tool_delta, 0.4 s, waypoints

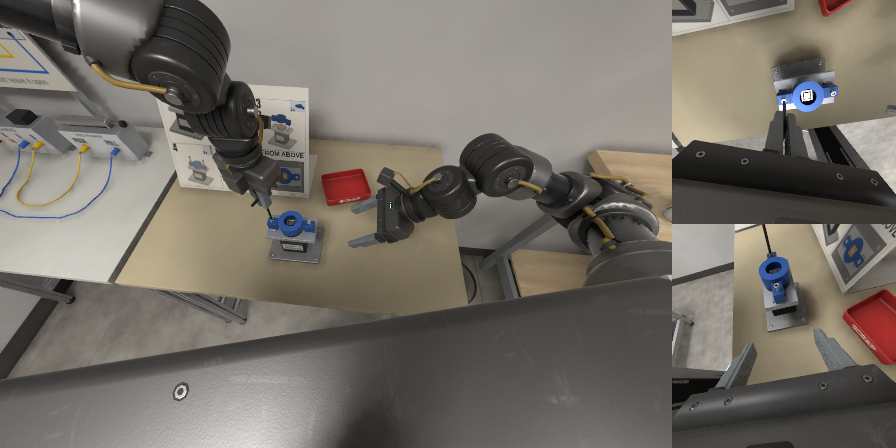R 46 473 280, -73 68 8, 11 0 99, 80. L -154 408 303, 1 100 0, 88 -1 -48, 5. Base. Head -8 59. Camera 1466, 0 86 52, 100 0 0

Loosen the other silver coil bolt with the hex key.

R500501501500500500500 L500500505501500390495 B500500500
